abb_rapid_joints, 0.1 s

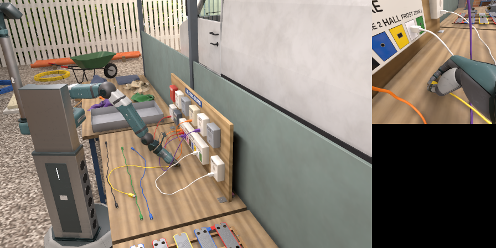R joints 103 74 74 -15 66, -65 -713 21, 45 -52 -73, -86 -48 -18, 3, tips 12 35 124, 16 61 126, 6 45 63. Torso joints 707. Base. Camera -1619 -940 964, 91 10 -40, 9 -100 -4
MoveAbsJ [102.9,74.4,74.1,-14.6,66.2], vmax, fine, tool0;
g_MoveTo 2.7;
Set_thumb [12.2,35.3,123.9];
Set_index [15.5,60.5,125.7];
Set_middle [6.5,45.4,63.1];
Set_torso [707.5];
Set_base [0.0,0.0,0.0];

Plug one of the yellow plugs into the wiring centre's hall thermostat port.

MoveAbsJ [102.9,75.6,72.2,-13.5,68.3], vmax, fine, tool0;
g_MoveTo 0.0;
Set_thumb [14.2,44.3,120.9];
Set_index [16.7,52.5,123.5];
Set_middle [6.5,45.5,63.1];
